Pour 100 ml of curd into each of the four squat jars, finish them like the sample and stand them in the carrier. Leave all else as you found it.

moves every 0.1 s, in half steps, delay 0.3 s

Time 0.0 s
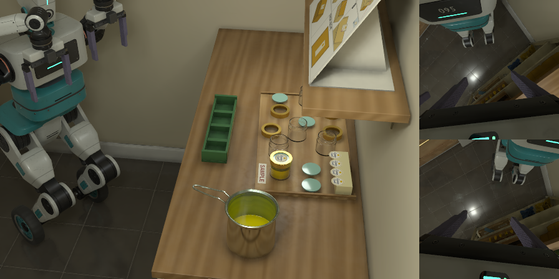C538 R368777659500600500567500574128e295729661 L409773719500600500567500574128e416725791

hold
R500496500 L500496500
R500488500e500488500 L500488500e500488500
R500476500e500474500 L500476500e500474500
R500466500e500464500 L500466500e500464500
R500456500e501460501 L500456500e499460499
R500450500e501458501 L500450500e497458497
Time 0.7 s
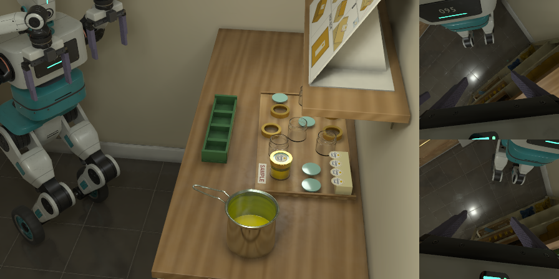C538 R368774659500600500567500574128e295726661 L409770719500600500567500574128e416722791

R500452500e501458501 L500452500e499458499
R500458500e500460500 L500458500e500460500
R500460500e500460500 L500460500e500460500
R500464500e499460499 L500464500e501460501
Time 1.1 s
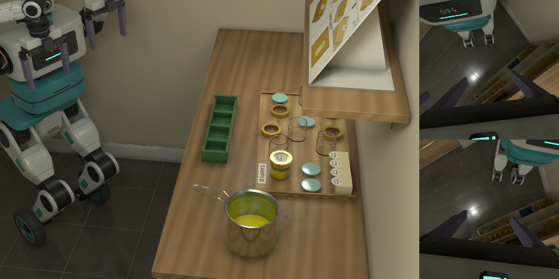C538 R368763659500600500567500574128e295717662 L409758719500600500567500574128e416713790

R500462500e499460499 L500462500e501460501
R500460500e500460500 L500460500e500460500
R500460500e500460500 L500460500e500460500
R500460500e500460500 L500460500e500460500
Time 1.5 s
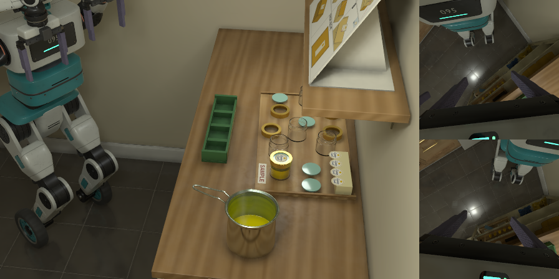C538 R368755659500600500567500574128e295708661 L409751719500600500567500574128e416704790

R500462500e500460500 L500462500e500460500
R500460500e500460500 L500460500e500460500
R500460500e500460500 L500460500e500460500
R500460500e500460500 L500462500e500460500
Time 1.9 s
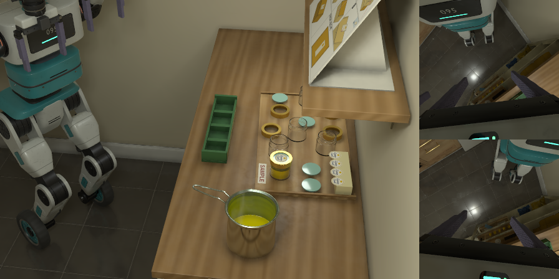C538 R368746659500600500567500574128e295699662 L409742718500600500567500574128e416695790

R500462500e500460500 L500462500e500460500
R500466500e499462499 L500466500e501460501
R500476500e497464497 L500474500e503464503
R500488500e497480497 L500486500e503480503
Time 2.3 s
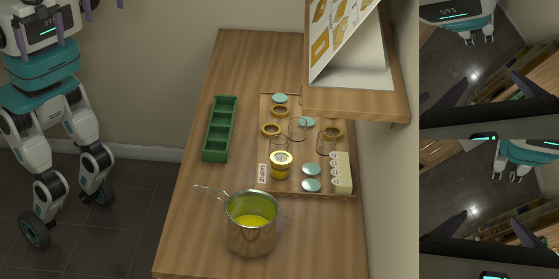C538 R368737659500600500567500574128e295690662 L409733719500600500567500574128e416686790

hold
L500500500
hold
hold
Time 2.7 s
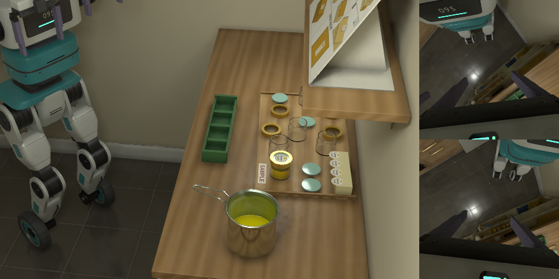C538 R368734659500600500567500574128e295685661 L409730719500600500567500574128e417681791

B500500498
B503500488
B508500471
R499500496 B512500455
L500502494 B515499445
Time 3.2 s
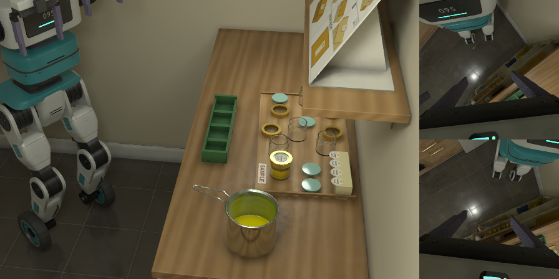C538 R367734659500600500568500574128e294685661 L409729718500600500568500574128e417681789

B515499443
B513499449
B509500463
B505500482
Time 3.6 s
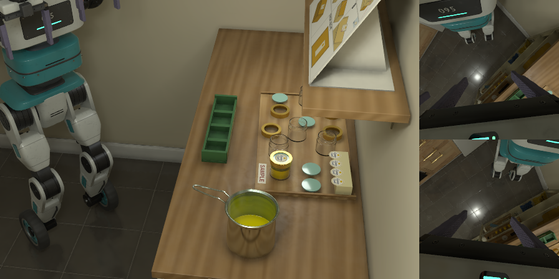C538 R356734650500600500578500563128e282685663 L406730702500600500577500563128e424681770

B504500496
R503500503 L501498504 B508500501
B517500501
B526500501
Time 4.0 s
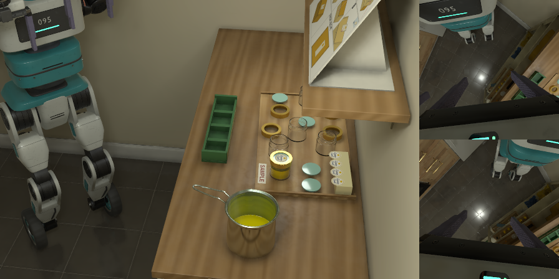C538 R348734645500600500583500556128e278685664 L402730693500600500583500556128e427681761

L503502494 B535500500
B542500500
B548500500
R501500499 B553500500
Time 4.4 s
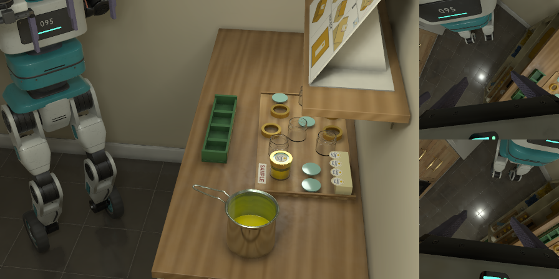C538 R353734638500600500583500556128e284685655 L407729686500600500583500556128e433681752

B558500500
B563500500
B566500500
B567500500
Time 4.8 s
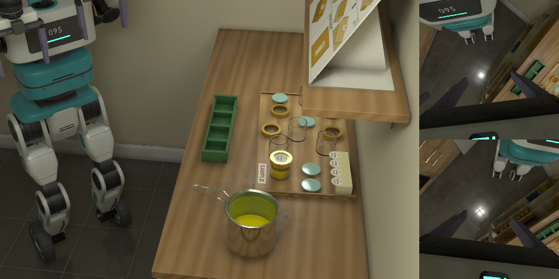C538 R365734620500600500583500556128e297685636 L420729668500600500583500556128e446681733

B568500500
B569500500
B568500500
B565500500
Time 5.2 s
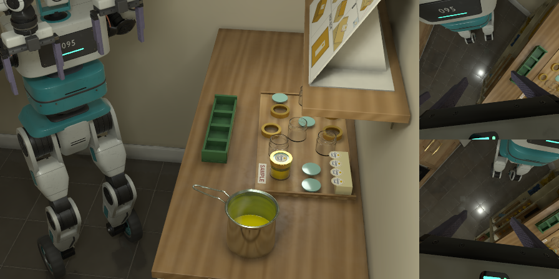C538 R382734595500600500583500556128e314685611 L436729643500600500583500556128e463681708

B562500500
B558500500
B553500500
B548500500
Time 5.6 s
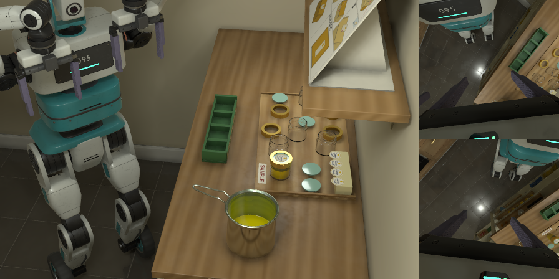C538 R399734570500600500583500556128e330685587 L453729618500600500583500556128e479681684

B541500500
B534500500
B526500500
B518500500
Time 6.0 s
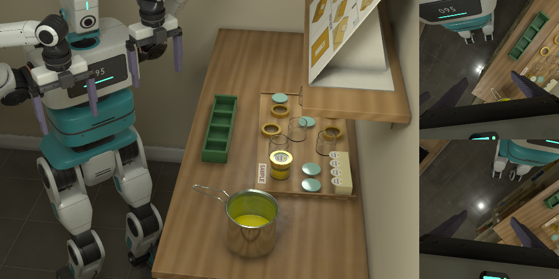C538 R413734549500600500583500556128e343685569 L467730597500600500583500556128e492681666

B510500500
hold
hold
hold
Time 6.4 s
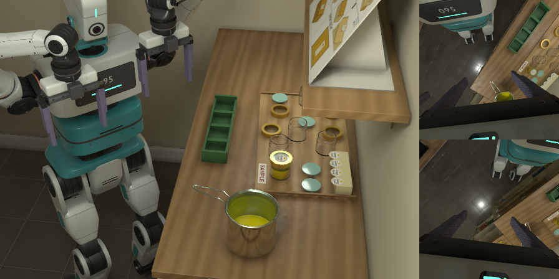C538 R418734542500600500583500556128e347685562 L472730590500600500583500556128e496681659

hold
hold
B503500500
B513500500
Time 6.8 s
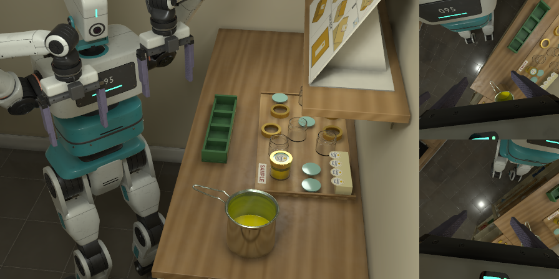C538 R418734543500600500583500556128e347685562 L472729591500600500583500556128e496681659

B525500500
B527500500
B517500500
B505500506
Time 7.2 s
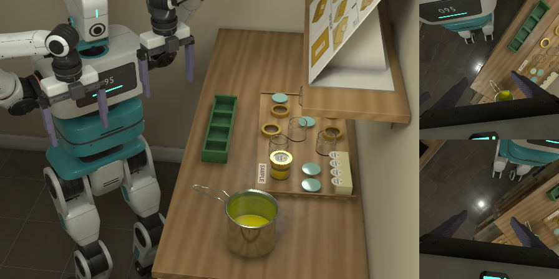C538 R420733539501600500583500556128e350685557 L474729587500600500583500556128e499681654

B499500517
B498500524
B499500519
hold
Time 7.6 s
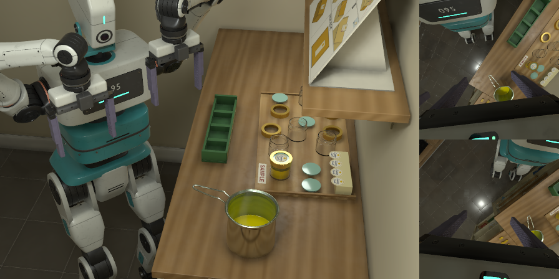C538 R425734534500600500582500557128e355685552 L478729583500600500582500557128e502681653

hold
hold
hold
hold
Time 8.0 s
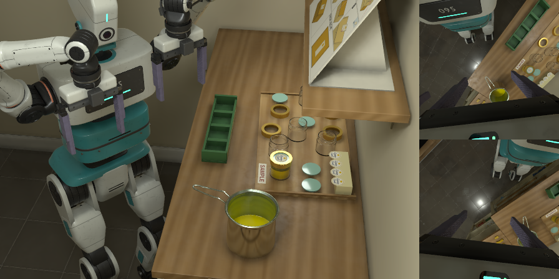C538 R429734536500600500580500561128e358685551 L481729587500600500579500561128e501681656

hold
hold
hold
R507506501503502497500
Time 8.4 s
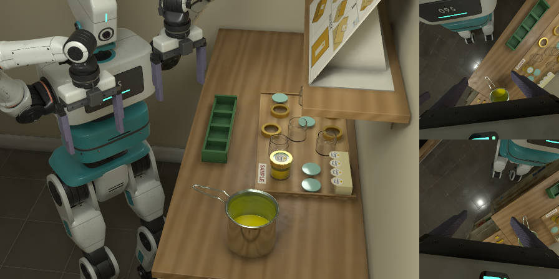C538 R429734536500600500580500560128e358685551 L480729586500600500580500561128e501681656

R517518503506506491500
R527532507510512487500
R537540511514518483500
R547548515519524480500
R557554522526528475500
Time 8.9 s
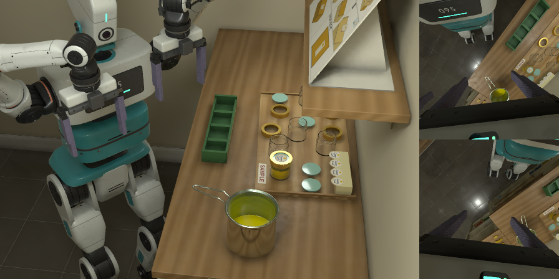C538 R434739537508600505583491555128e357687549 L480729586500600500580500561128e501681656

R563554530531534471500e477544461
R564550537538540470500e471552458
R566542541546546469500e470556460
R566532541552550472500e468558464
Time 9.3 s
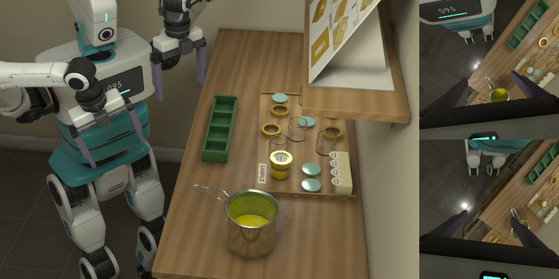C538 R445749541526595519589469534128e354694542 L481729586500600500580500561128e501681656

R560522541559554473500e466560469
R554512536563556475500e461562474
R546502527565556479500e461564477
R537492519568554482500e461564482
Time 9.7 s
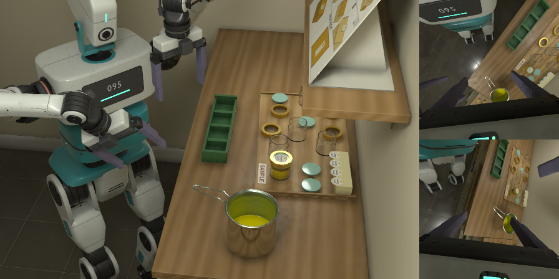C538 R459757550555575537583447483128e347706534 L481729586500600500579500561128e501681656

R530488509568550485500e463556489
R520488500565546488500e465552494
R513488490561544489500e466548498
R507488487554538491500e469542501
